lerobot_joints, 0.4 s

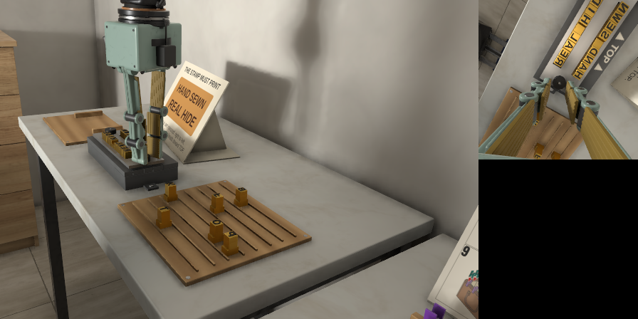R joints -18 46 103 0 31 -96, 771 243 69, 0 0 -100, 92 40 0, 30. Torso joints 148. Camera 450 -512 369, 55 75 -36, 82 -57 6
{"j1.pos": -18.1, "j2.pos": 46.0, "j3.pos": 103.0, "j4.pos": 0.1, "j5.pos": 31.0, "j6.pos": -95.7, "grip.pos": 17, "t1.pos": 148.3}

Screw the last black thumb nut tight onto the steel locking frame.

{"j1.pos": -18.1, "j2.pos": 46.2, "j3.pos": 102.4, "j4.pos": 0.2, "j5.pos": 31.5, "j6.pos": -108.2, "grip.pos": 0, "t1.pos": 148.4}
